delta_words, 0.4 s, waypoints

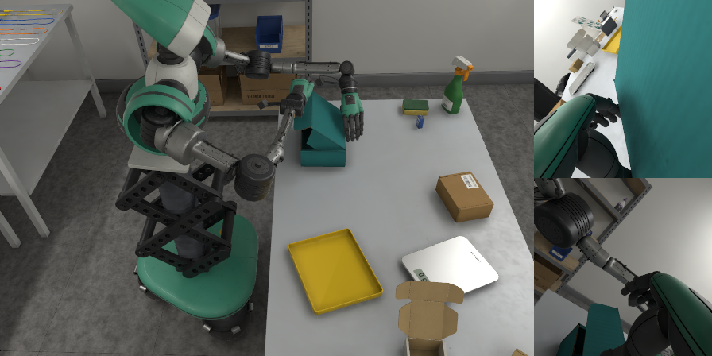R 60 968 1390, 18 82 55, 13 -57 81, 83, tips 15 -2 124, 21 96 126, 4 96 125, -12 96 122, -28 97 106. L 232 1113 1373, 8 98 -17, 4 17 98, 83, tips 15 2 124, 21 -96 126, 4 -96 125, -13 -96 122, -27 -95 107. Base. Camera 1917, -4 70 72, 100 6 0

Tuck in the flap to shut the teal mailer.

R right 17 down 37 near 2 tipaway 0 close 1t500501500i500500500m500500500r500500500l500500500 L right 0 tipaway 0 close 1t500500500i500500500m500500500r500500500l499498499 B500500500
